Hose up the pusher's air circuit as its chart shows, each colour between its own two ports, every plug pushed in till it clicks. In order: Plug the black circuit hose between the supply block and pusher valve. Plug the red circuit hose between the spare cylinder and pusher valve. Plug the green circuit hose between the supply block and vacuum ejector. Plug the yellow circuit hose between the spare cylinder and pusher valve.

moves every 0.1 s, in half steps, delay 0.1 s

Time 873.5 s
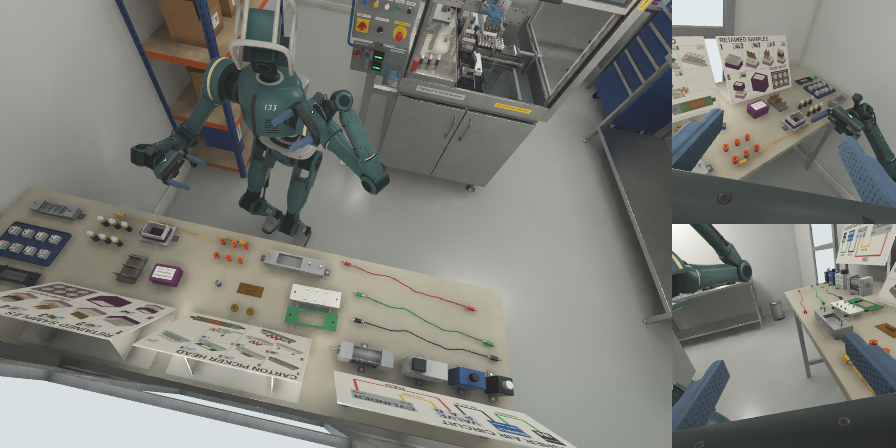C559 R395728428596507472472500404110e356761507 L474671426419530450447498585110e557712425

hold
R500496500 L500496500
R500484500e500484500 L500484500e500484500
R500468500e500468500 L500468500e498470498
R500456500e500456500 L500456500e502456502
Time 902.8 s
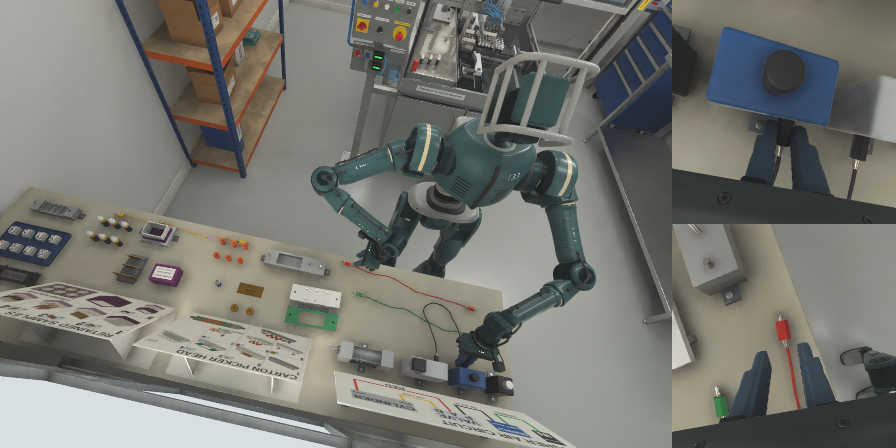C559 R545758365461591514532500595027e510695404 L628762278482590461403489520015e704702335

L499500504
hold
hold
L499500504502502500512
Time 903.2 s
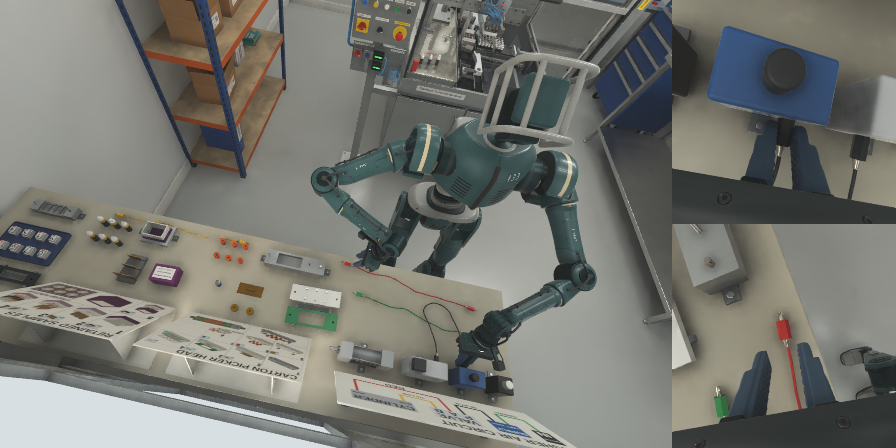C559 R545758365461591514532500595027e510695404 L628763278481590460403489520015e705702335

hold
L499500504500500500500
hold
L505494503
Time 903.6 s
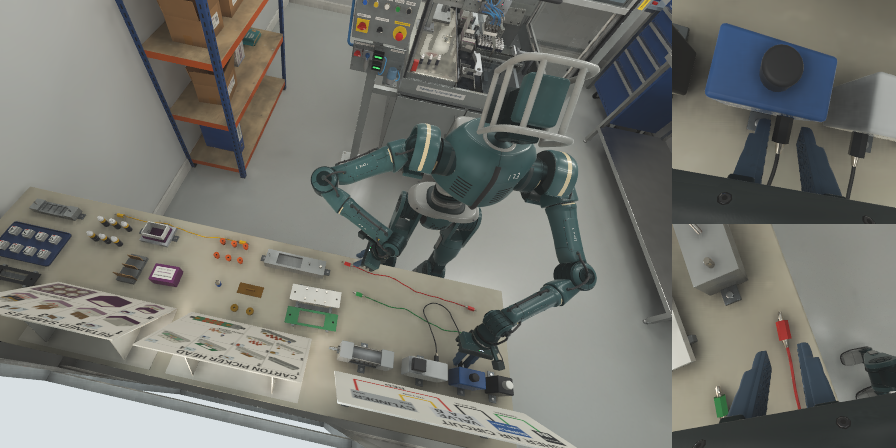C559 R545758365461591514532500595027e510695404 L628762279481590460403489520027e705702335

L508470513
L511448528505498503500
L515444550518490509500
L521452567535482512500
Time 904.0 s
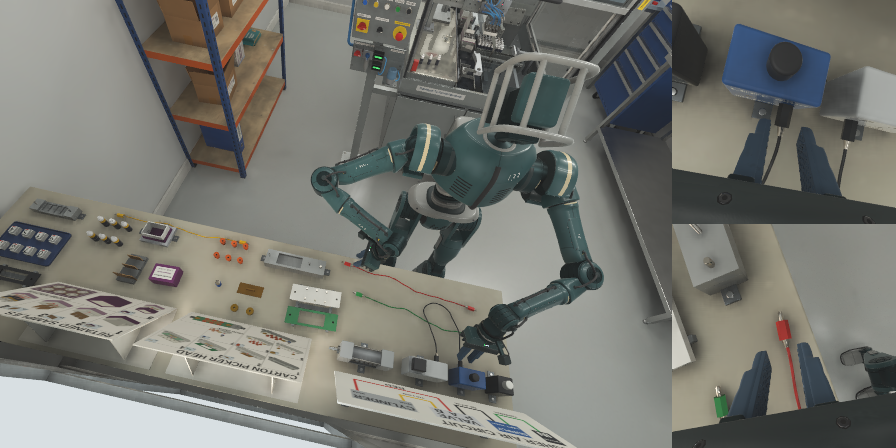C559 R545758365461591514532500595027e510695404 L630754285480591464403485516027e711699335

L519466582549472513500e531488504
L516478587555464512500
L512484585558456506500
L509488584555452498500
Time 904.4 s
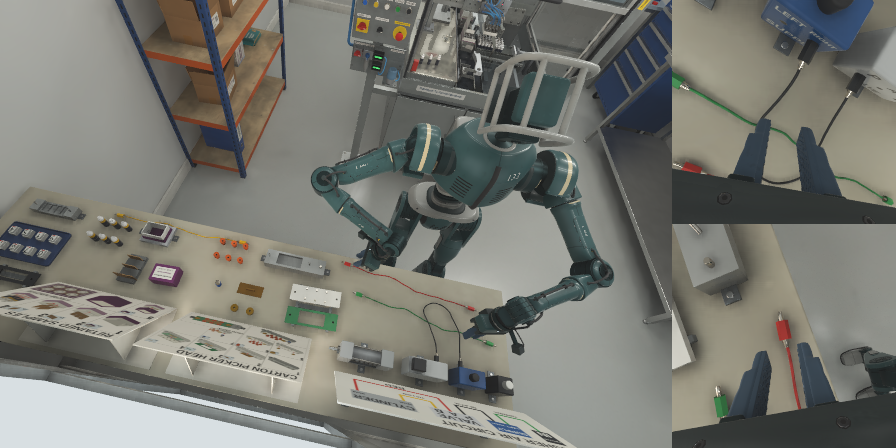C559 R545758365461591514532500595027e510695404 L634748303477597495404477483027e716698336

L504492579549448489500
L503498573541444478500
L501504563529444470500
L506512552516446465500
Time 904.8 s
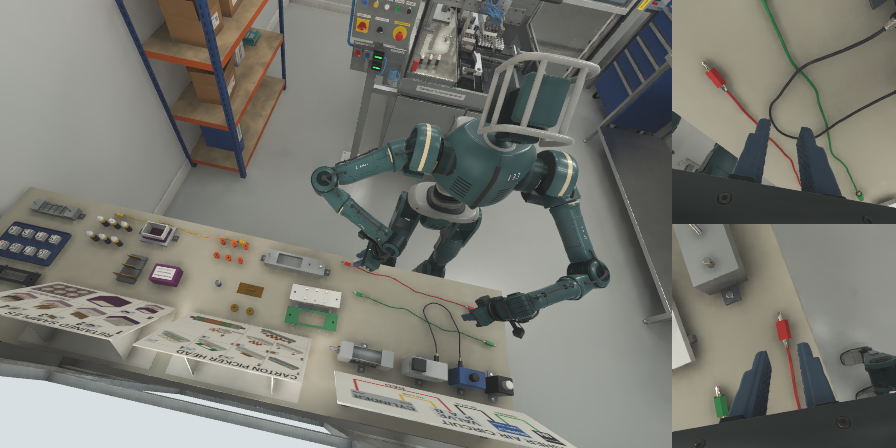C559 R545758365461591514532500595027e510695404 L635747318488598516418499442027e713699335

L508518543503448461500e470494491
L515526536490450457500
L522530529476454456500
L527532525468460457500e466488492
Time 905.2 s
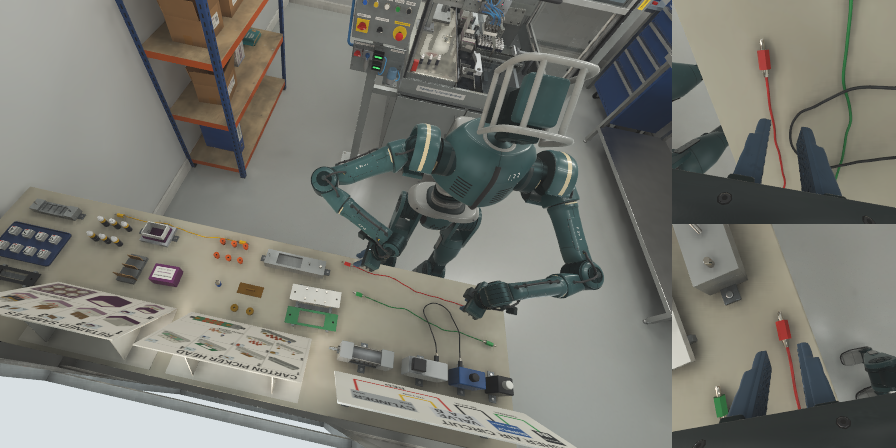C559 R545758365461591514532500595027e510695404 L638752326513599509448515416027e706699334

L532528519462470462500e465464486
L533522512463478466500e465458486
L528514509471484473500e466466490
L520508507480490481500e472472493
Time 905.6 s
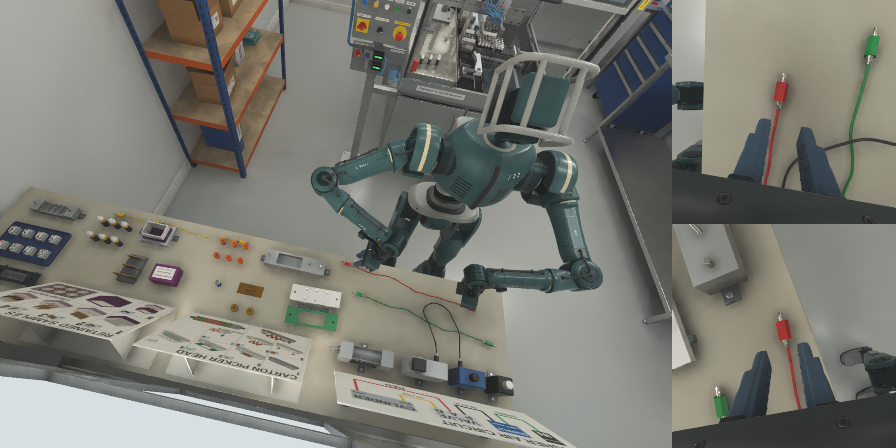C559 R545758365461591514532500595027e510695404 L645757330537592489466502406027e698692331

L511502502490496490500e487484496
L504500501e496494499
hold
hold
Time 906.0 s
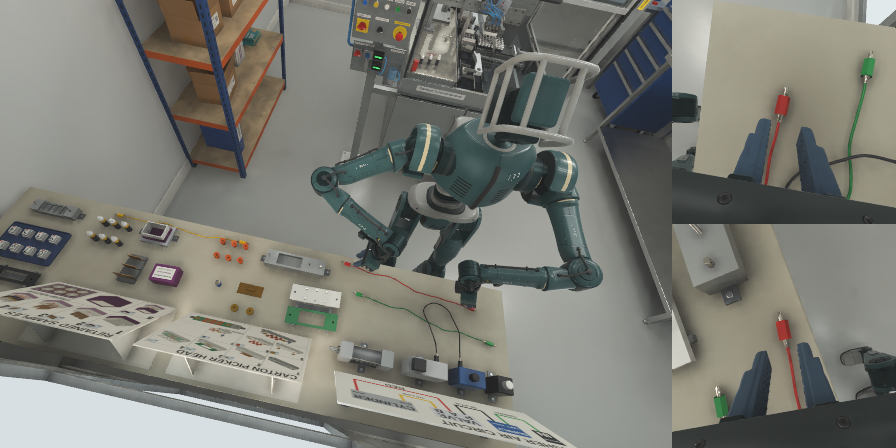C559 R545758365461591514532500595027e510695404 L647758330542590486468500405027e696689331

R492514501 L506514499
R485528505 L516530497502502502500
R481538508 L522542496
R481544508 L524546496500502500500
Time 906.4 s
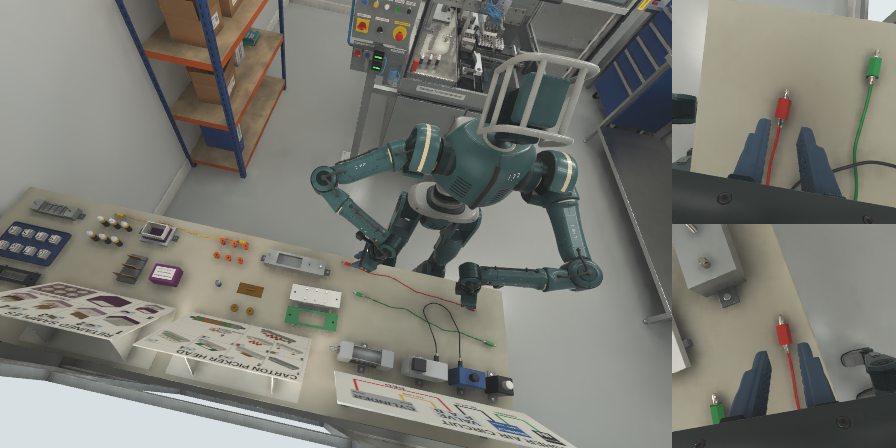C559 R543763366461591514532500595027e510696406 L649763329541590486467500405027e699692331

R481542508 L521542494
R483536505 L517536495
R489528504 L515528495
R492520503 L509520496
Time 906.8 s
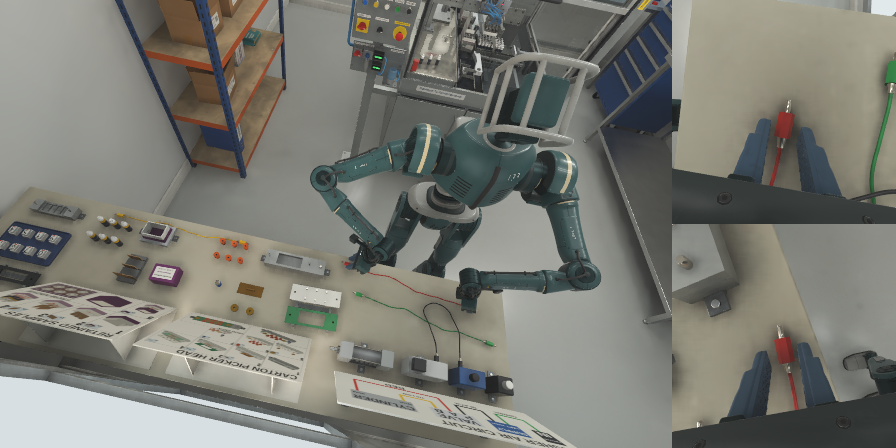C559 R539771367461591514532500595027e510697408 L653771328541590486467500406027e701695332

R496510503 L506510499
hold
R500500500
R500500500500500500473 L498500500500500500473
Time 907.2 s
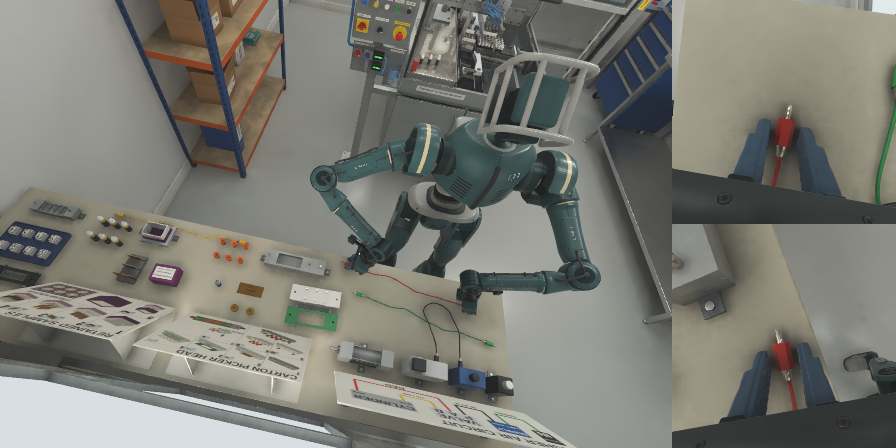C559 R539772367460591514532500595027e510697409 L654772328541590486467500406027e702696332

hold
hold
hold
hold
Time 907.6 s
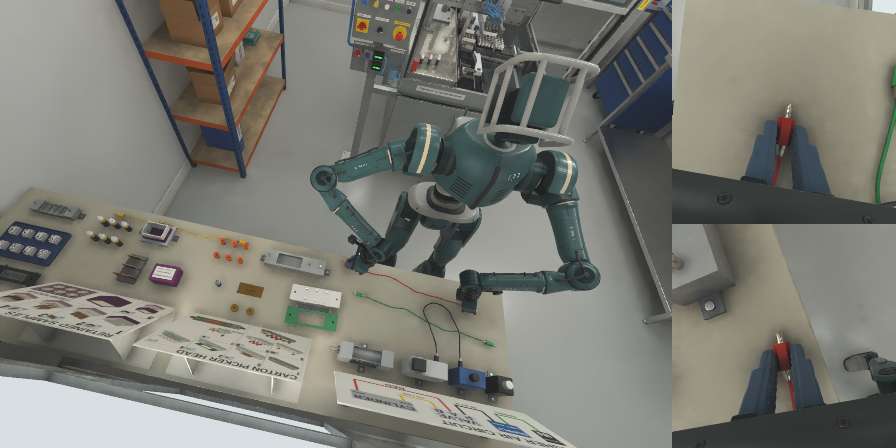C559 R539772367460591514532500595015e510697409 L654772328541590486467500406015e702696332

hold
R504474497500496500500 L496474501500504500500
R507444495500492500500 L492446501500508502500
R508418490502484502500 L484418499498516502500
R509408482502472502500 L477406494498524502500e494440489
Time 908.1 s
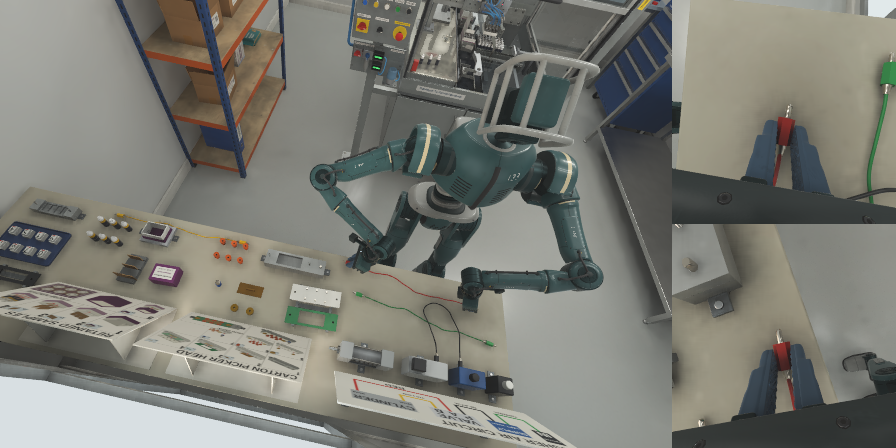C559 R540764366460591512528500596015e509694409 L653765328540590484463500407015e703691331

R501426463502454502500 L467424486498536502500
R490450447502438502500 L459450475499550504500
R484470438502432502500 L454472470497556505500
R486480435502430502500 L453482468497558505500
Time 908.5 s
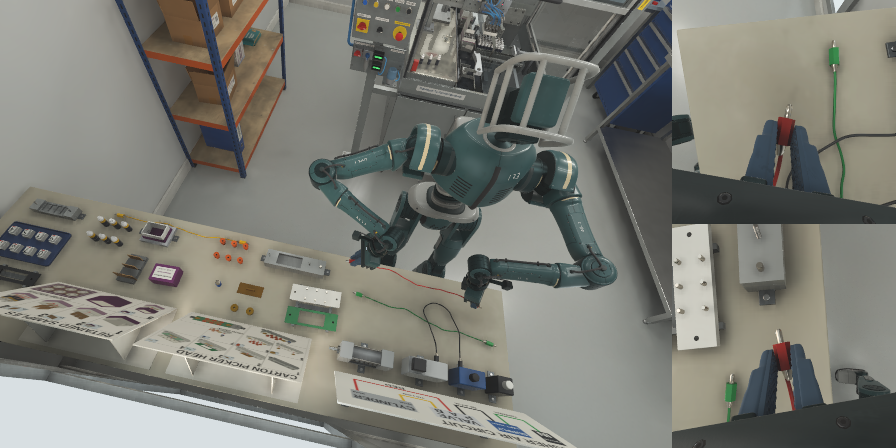C559 R539750358457590498491498600015e508690409 L645750324530591472436497423015e701681330

R486484437502430502500e495478507 L453484468497558505500
R488484437502430502500 L453484468497558505500
R488484437502430502500 L454484470497558505500
R489484439502428502500 L454482470497558505500
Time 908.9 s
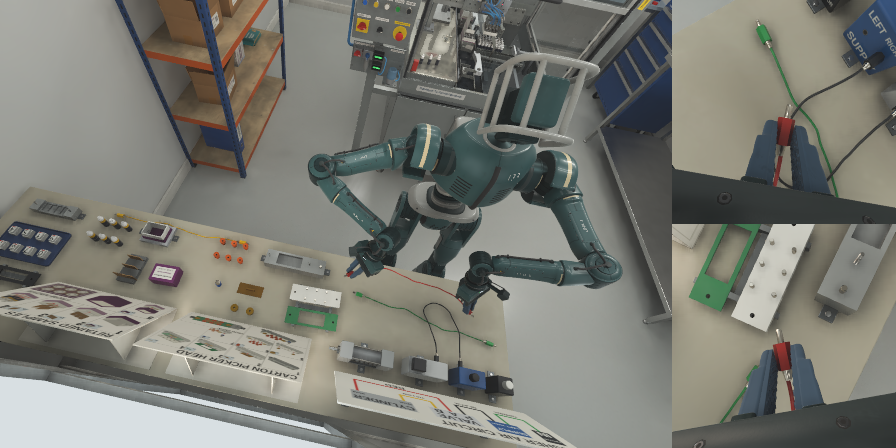C559 R537747344463590479443496582015e507686410 L635747318513591460410494457015e701677330

R489484439502430500500 L452482470497556505500
R491486439502430500500 L450486471497556507500
R496496434500432502500 L441496466498554509500
R503514426500438502500 L428512462498550509500e484506499
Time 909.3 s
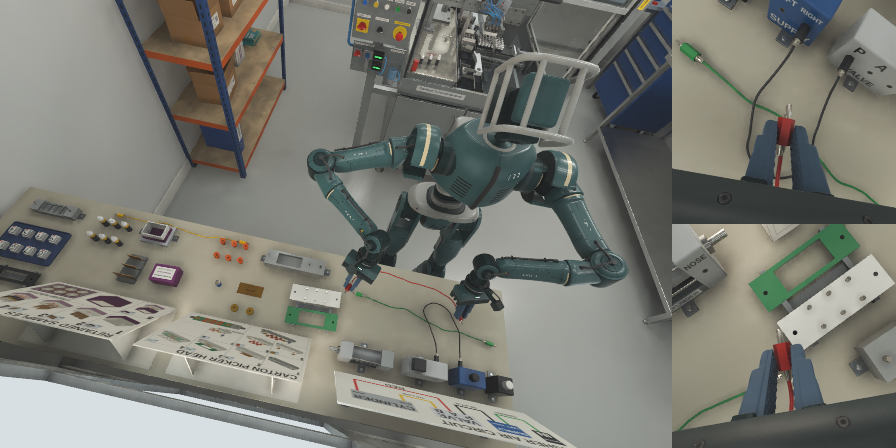C559 R535744330478591464409494542015e506684412 L624744311491590457401489498015e702676330

R511542425500460502500 L415542461498532511500
R517566428500482500500 L411566458500514512500
R516570434 L426570453502504512500
R509564437 L446564449501502508500
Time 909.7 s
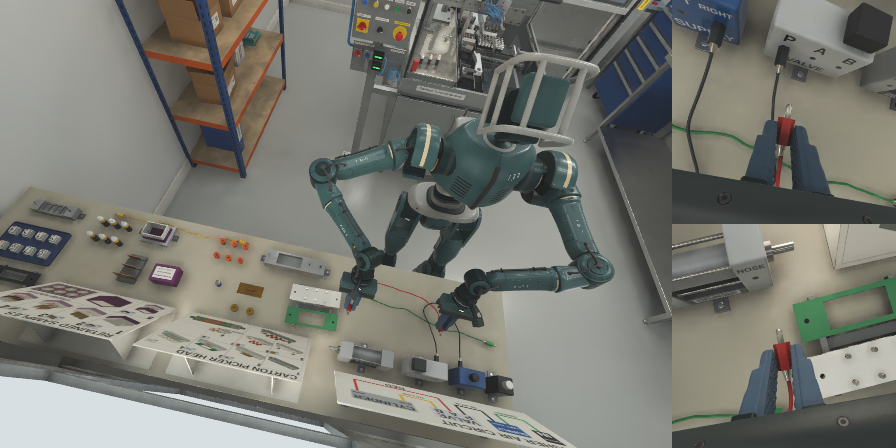C559 R537754314487591460402494518015e511690400 L606753302476589460403482518015e690684330

R501548449 L469548455
R497534462 L485534464
R496518480e510502480 L494518481500498502500
R499506494
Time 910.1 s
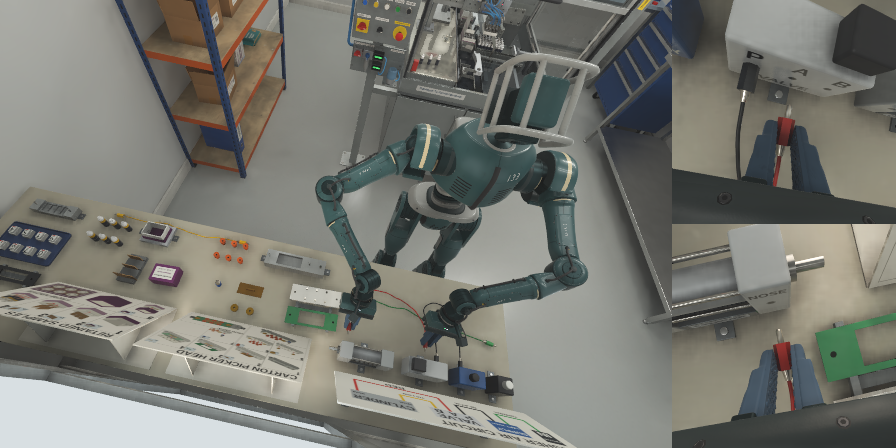C559 R537763304487591460402494518015e515693392 L600762293474588461404480519015e684690331

hold
hold
R500500500 L502500498
R499500496 L501500494
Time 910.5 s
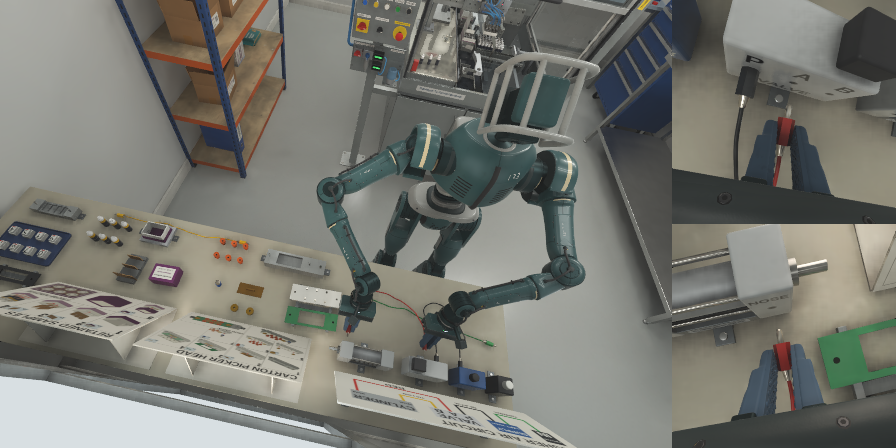C559 R537763304487591460402494518015e515693392 L600763293473588460404479518015e684690331

R500500490 L501500492500502500500
R500500488 L498500490
R502500487 L498500490
R500500488 L498500490
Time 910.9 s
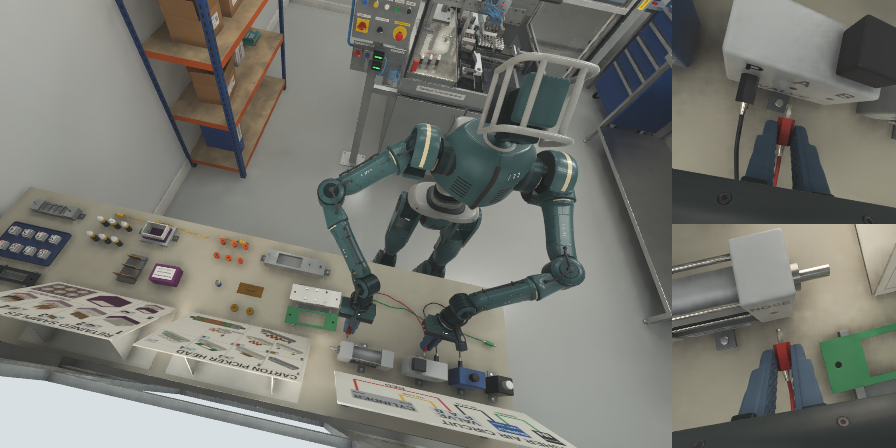C559 R537763302487591460402494519015e516693390 L600763291473588461404479519015e684690332

R498500488 L498500490
R498498490 L498500488
R498498490 L498500488
R498500488 L498500490
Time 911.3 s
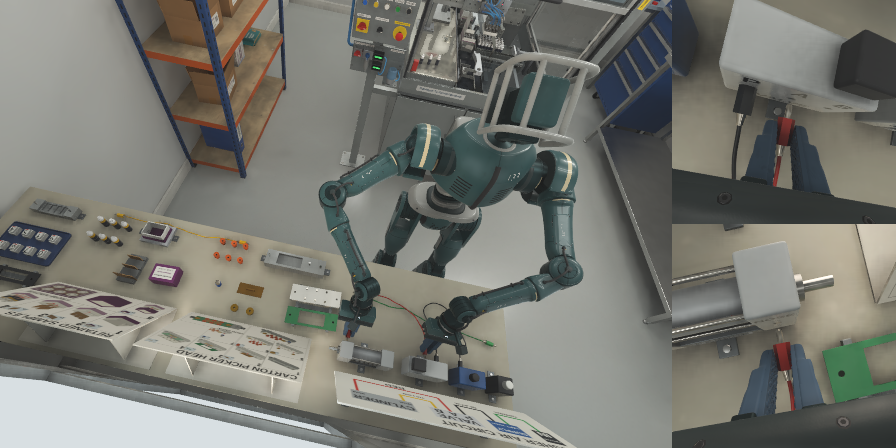C559 R537763300487591460402494519015e517694388 L600763288473588461404479519015e683691332

R498500488 L498500490
R498500488 L498500488
R498500488 L498500488
R497500484 L497500484
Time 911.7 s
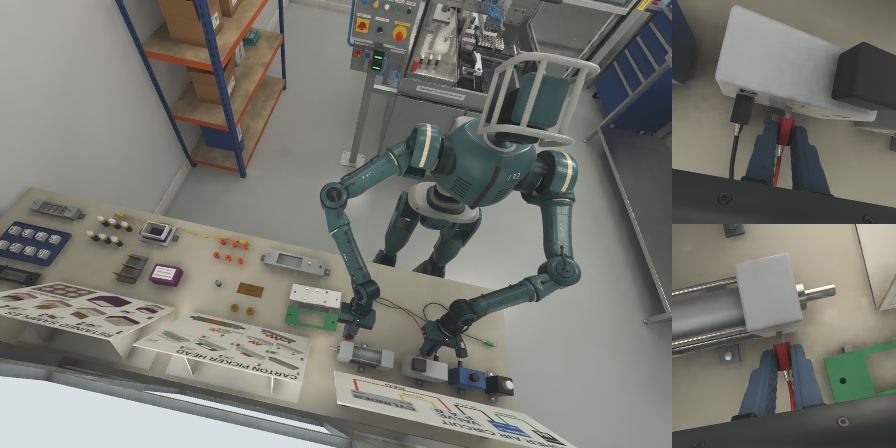C559 R537763298487591460402494519015e518694387 L599763287473588461404479519015e682691332

R497502482 L497500482
R497502482 L496500480
R496502480 L496500480
R496502476498500500500 L496500476
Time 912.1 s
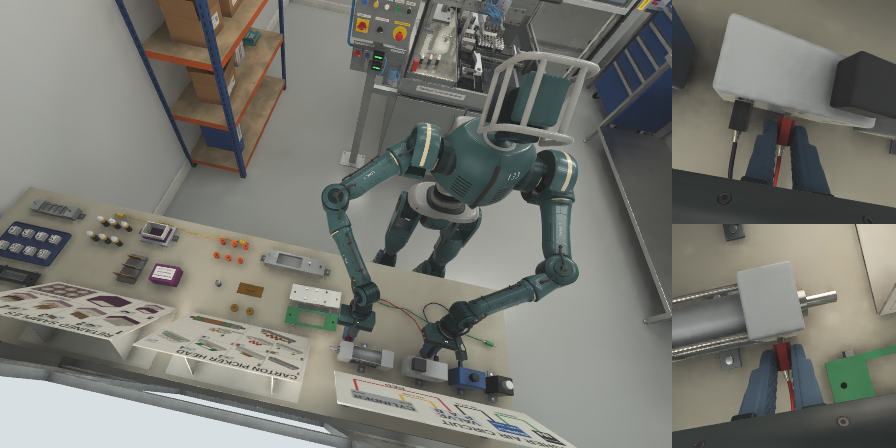C559 R536763297487591461402494519015e519694385 L599763286474589462404480519015e680691333

R495502472 L495500472
R495502472 L495500471
R496502476 L495500472
R496502478 L496500480
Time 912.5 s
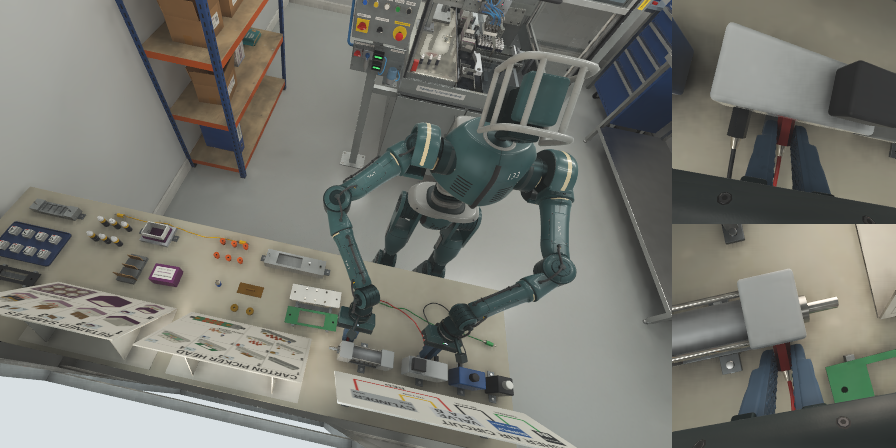C559 R536763295486592462402493519015e520694384 L599763284474589462404480519015e679692333

R497502484 L497500484
R498502488 L498500488
R499502494 L499500494
R500502498 L500500498
